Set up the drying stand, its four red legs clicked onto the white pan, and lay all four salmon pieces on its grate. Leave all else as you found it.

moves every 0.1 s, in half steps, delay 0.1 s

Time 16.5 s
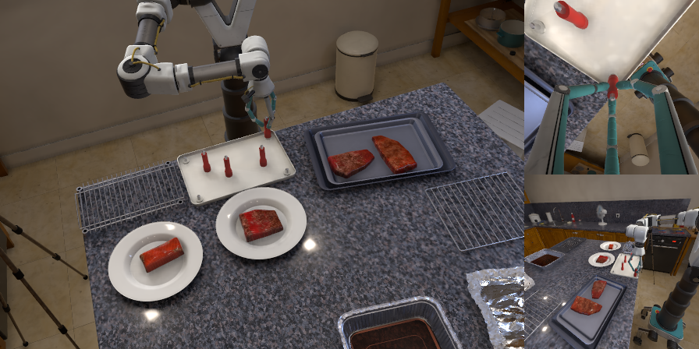C548 R483804580506600500459502591014t500489699i513508699m488508699e393732560

R502514504i477487490m522489491
R502518502t500518494i475486489m525487489
R500522502t500520492i472484487m528485487
R500524504t500521492i470484486m528485487
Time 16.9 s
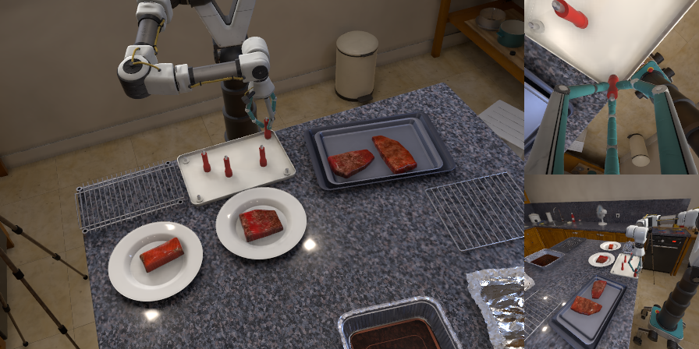C548 R483805580506600500459502591014t500489698i513508699m488508698e393733560

R500528504t500522491i472483487m527483487
R502498502500500500500
R502498502
hold
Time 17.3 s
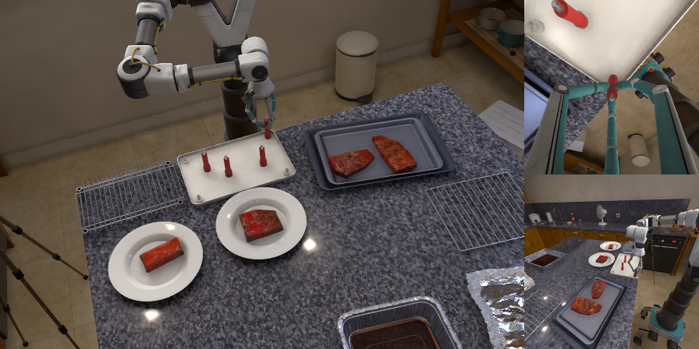C548 R483805580506600500459502591013t500489698i513508698m488507698e393733560

hold
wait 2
R502498504500500502500
hold
R502496504
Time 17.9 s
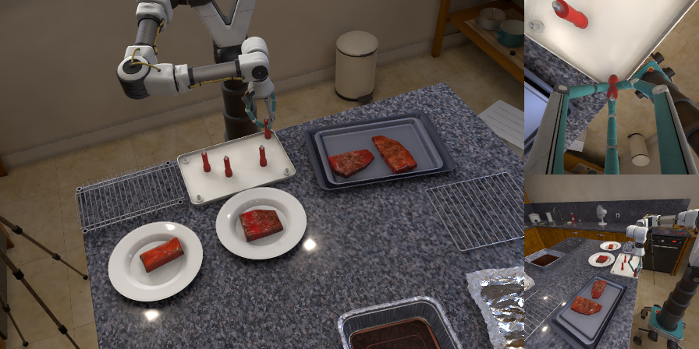C548 R483805580506600500459502591014t500489698i513508698m488507698e393733560

Rt500515495i480488492m519488492
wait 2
R502498504
Rt500512496i485491494m514491494
Rt500504499i495497499m505497499
R502500504t500499500i501500500m499500500
Rt500499500i501501500m499501500
R502496504t500499500i501501500m498501500
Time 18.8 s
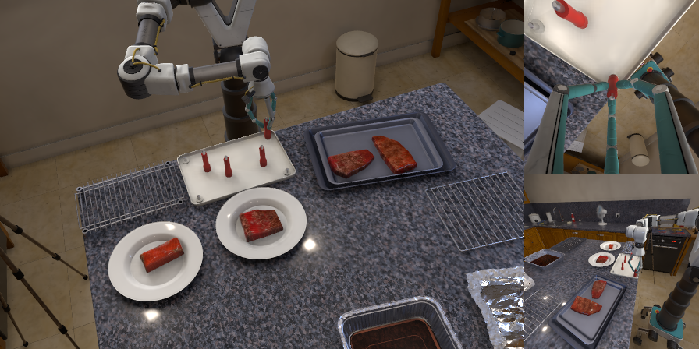C548 R483805580505600500459502591018t500486699i515508699m487508699e394733560

R502466502t500498500i501501500m498501500
R502434498t500493500i505503500m495503500
R499414478t500492500i505503500m495503500
R495418450500498502500
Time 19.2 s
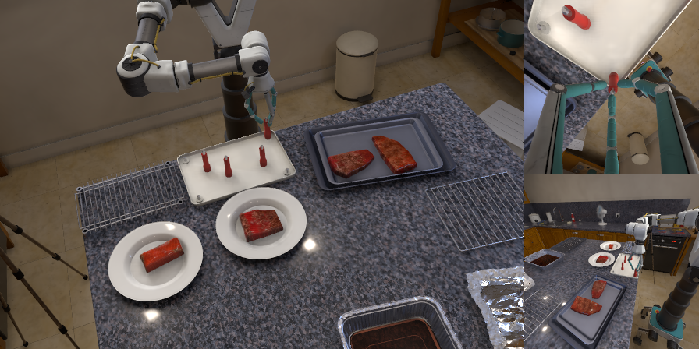C548 R483796579505600500459502591029t500479699i519511699m482511699e393728559

R491448414500500504500m498501500
R488478391500500506500
R487498385498500506500
R490504390498500506500
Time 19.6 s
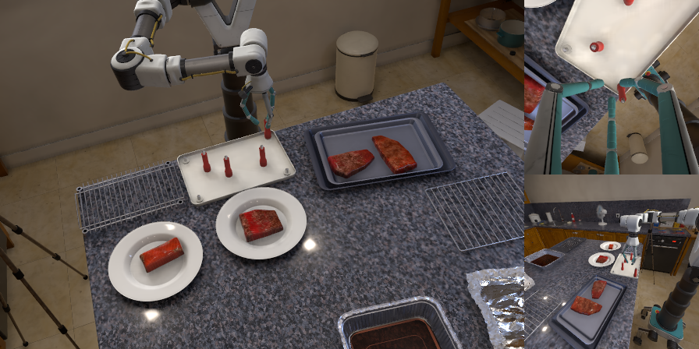C548 R481790564503600501458500591033t500477699i520512699m481512699e391724559

R491504414
R494502438498500504500
R498500466
hold
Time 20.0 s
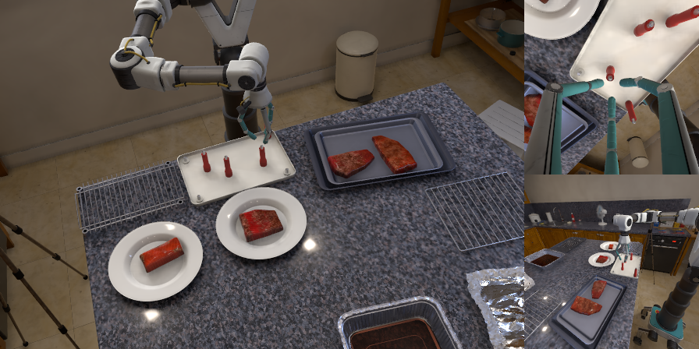C548 R479791549500600501458499591033t500477699i520512699m481512699e391723559

hold
hold
hold
R502520504
R502542504t500502500i498499500m501499500
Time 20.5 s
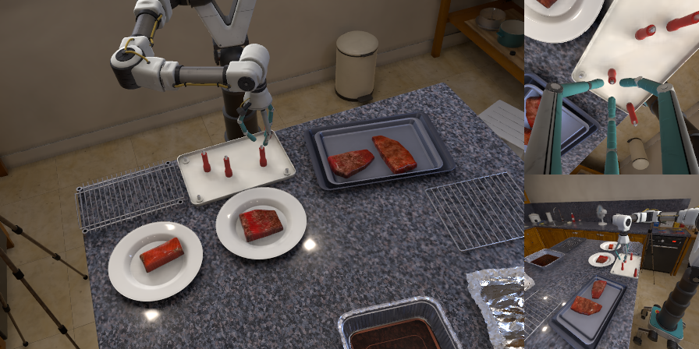C548 R479791548500600500458500591033t500477699i520512699m481512699e392723559

R502560506t500507500i493496500m506496500
R502562506t500500501i499499500m500499500
R502554506t500506499i491495498m508495498
R502542506t500502500i498499500m501500500
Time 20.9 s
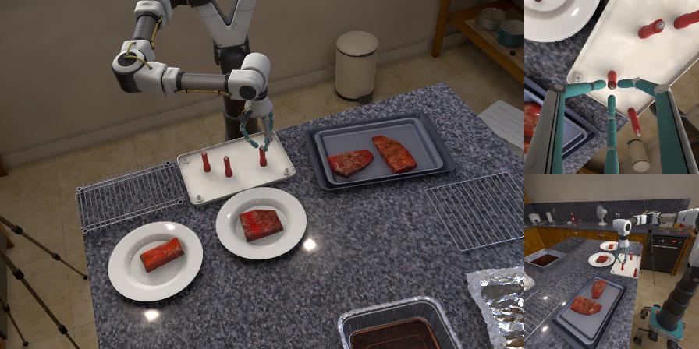C548 R480799549500600500458500591024t500482699i516509699m484509699e392727559

R502526504t500505500i497498501m503499501
Rt500498501i503501501m501499502
Ri502501500
Rt500506498i492495497m507496497
